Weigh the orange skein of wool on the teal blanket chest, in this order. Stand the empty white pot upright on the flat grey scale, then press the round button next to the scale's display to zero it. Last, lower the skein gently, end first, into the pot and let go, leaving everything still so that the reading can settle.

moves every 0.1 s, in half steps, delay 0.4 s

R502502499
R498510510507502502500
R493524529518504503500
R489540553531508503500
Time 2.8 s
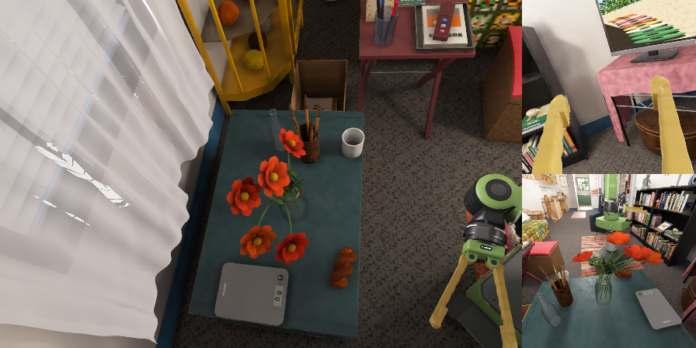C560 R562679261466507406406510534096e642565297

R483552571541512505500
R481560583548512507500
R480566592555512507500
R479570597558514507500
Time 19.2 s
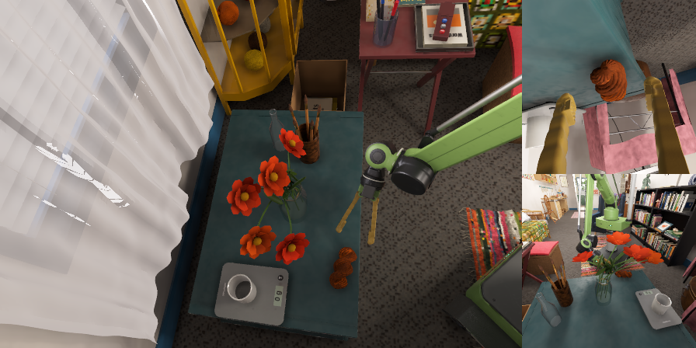C560 R526772336468564430591500458082e604622340

R490526475500502500500
R485536463
R483540460
R484538462
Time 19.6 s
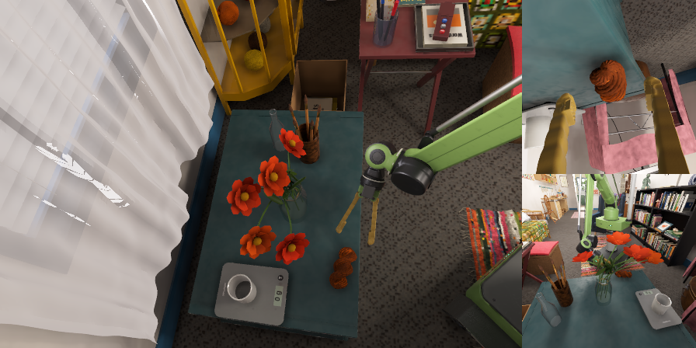C560 R526773335468564430591500458082e604623340

R485532466
R491524476
R496514485500500500460
R497508490500500500460
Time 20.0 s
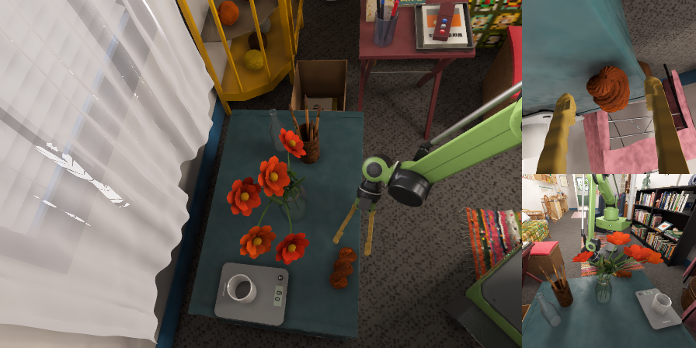C560 R522781327468564430591500458082e598629337

R496506493500500500460
R498506494500500500460
R499504496500500500460
R500502497500500500460
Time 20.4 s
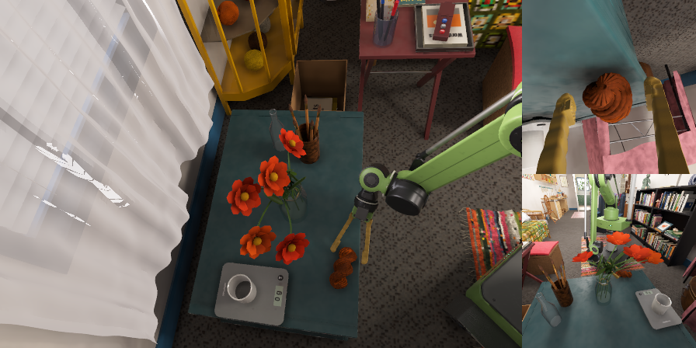C560 R521784324468564430591500458080e596632336

R502502499501500502490
R502502499501500502490
R500502500500500500490
R500502500500500500490
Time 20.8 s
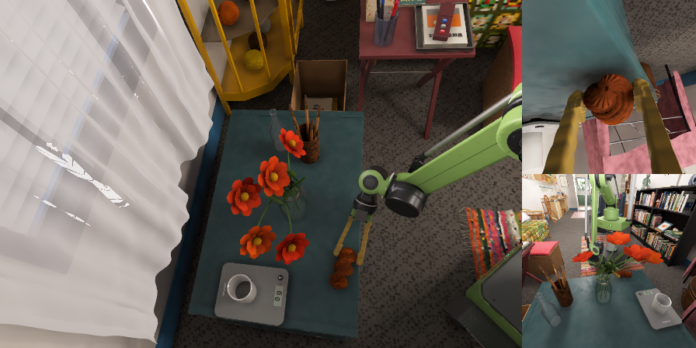C560 R520785322468564430591500458053e596633335

R500502500500500500490
R500502500502500499490
R500502500502500499490
R502500499500500500490
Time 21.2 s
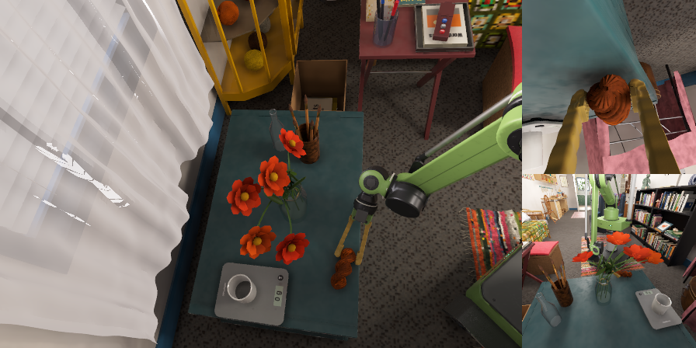C560 R520785322467564430591500458045e596633335

R502500499500502500490
R500502497500502500490
R499502498500500500490
R500488500500500500490
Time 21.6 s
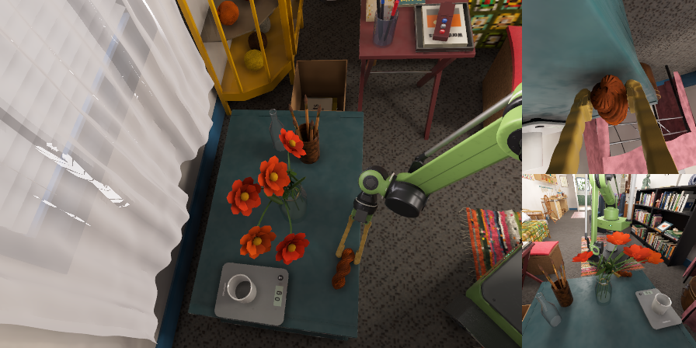C560 R520785323468564430591500458036e596633335

R499466498502500499490
R491444489510500502490
R477432472522500505500
R465434454536498509500
